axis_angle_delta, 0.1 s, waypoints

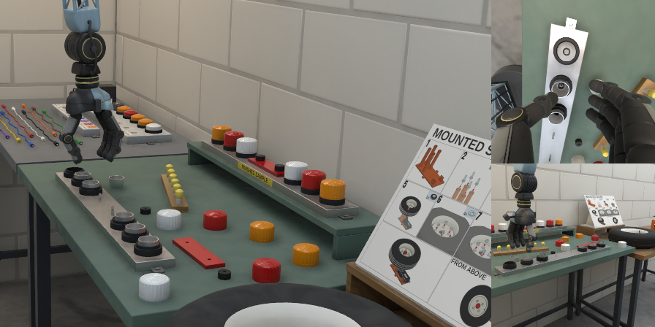R 565 291 951, 7 -1 -100, 99 -13 7, 55, tips 0 -40 176, 30 37 178, 0 39 178, -30 37 178. Camera -478 -1518 1448, 64 73 -24, 76 -65 5

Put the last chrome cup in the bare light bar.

position: 6.1 -0.6 0.0; rotation: -0.02 0.14 0.99 12.3; gripper: 5.5; thumb: 0.0 -0.1 0.0; index: 0.0 0.0 0.0; middle: 0.0 0.0 0.0; ring: 0.0 0.0 0.0
